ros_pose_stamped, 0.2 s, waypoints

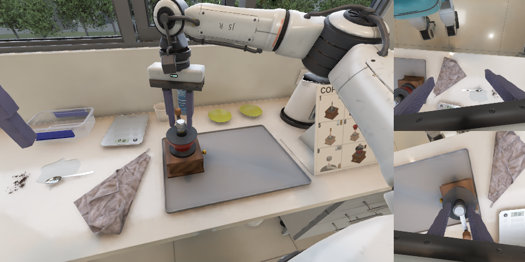R 512 -146 185, 0 0 -100, 57 82 0, 42. L 381 179 331, 0 0 -100, 0 100 0, 128. Base. Camera 148 -35 466, 70 -31 -64, -41 -91 0
right_pose: {position: {x: 0.5116, y: -0.1455, z: 0.1849}, orientation: {x: -0.298, y: -0.955, z: -0.001, w: 0.001}}
right_gripper: {position: 0.0422}
left_pose: {position: {x: 0.3805, y: 0.1790, z: 0.3312}, orientation: {x: 0.000, y: -1.000, z: 0.000, w: 0.000}}
left_gripper: {position: 0.1280}
base: {forward: 0.0000, left: 0.0000, turn_left: 0.000}

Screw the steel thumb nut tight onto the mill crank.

right_pose: {position: {x: 0.5117, y: -0.1454, z: 0.1857}, orientation: {x: -0.062, y: -0.998, z: -0.001, w: 0.001}}
left_pose: {position: {x: 0.3804, y: 0.1791, z: 0.3312}, orientation: {x: 0.000, y: -1.000, z: 0.000, w: 0.000}}
base: {forward: -0.0001, left: 0.0000, turn_left: 0.000}
